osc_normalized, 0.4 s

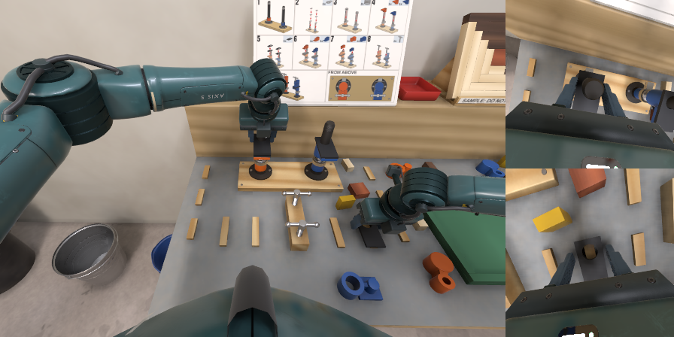R 402 -297 20, 26 0 -97, -1 -100 0, 58. L 594 -26 156, 42 0 -91, -1 -100 0, 45. Base. Head 0 44. Camera 112 0 501, 72 0 -69, 0 -100 0

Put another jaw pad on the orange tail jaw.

[0.005, 0.000, -0.003, 0.000, 0.000, 0.000, 0.33, -0.005, 0.000, -0.003, 0.000, 0.000, 0.000, -0.12, 0.000, 0.000, 0.000, 0.000, 0.000]
